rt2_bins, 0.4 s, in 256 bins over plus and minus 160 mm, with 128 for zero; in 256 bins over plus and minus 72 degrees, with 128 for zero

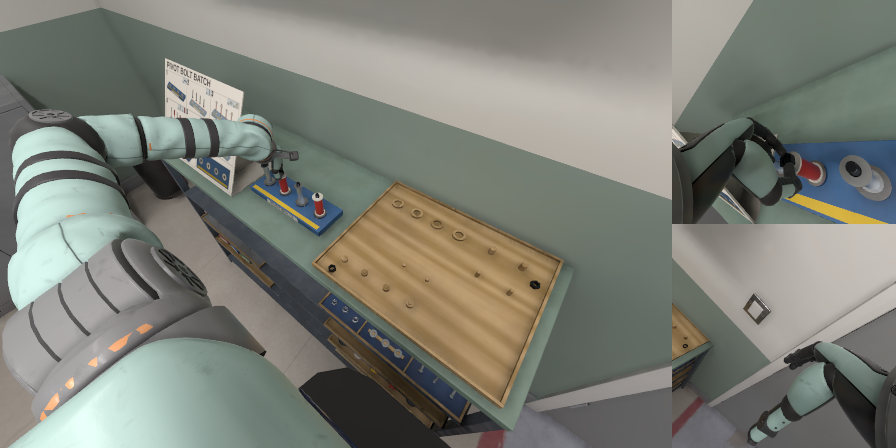R 405 -351 507, 0 0 -100, 100 0 0, 81, tips 13 -10 103, 18 89 104, 3 90 105. L 429 568 91, -1 0 -100, -73 -69 1, 6, tips 15 -25 90, 15 -51 91, 5 -36 57. Base. Head 40 47. Camera 98 51 582, 45 44 -77, 64 -76 -6

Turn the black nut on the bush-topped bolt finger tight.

0 128 128 128 128 128 128 0 128 128 128 128 128 128 128 128 128 129 128 128 128 128 62 255 128 128 128 128 128 128 128 128 126 128 128 128 128 128
